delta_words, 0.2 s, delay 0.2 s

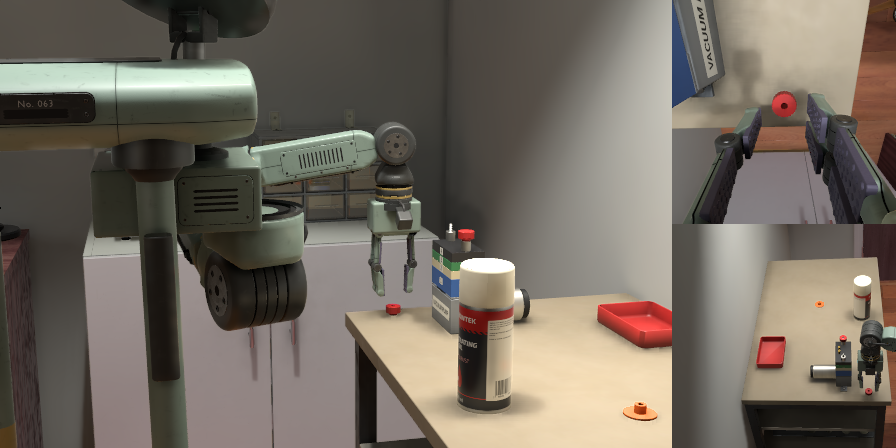R 98 427 1583, 0 100 0, -98 0 -18, 40. Base. Camera 486, 0 20 98, 100 1 0

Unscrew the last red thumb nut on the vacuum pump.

R up 94 cw 24
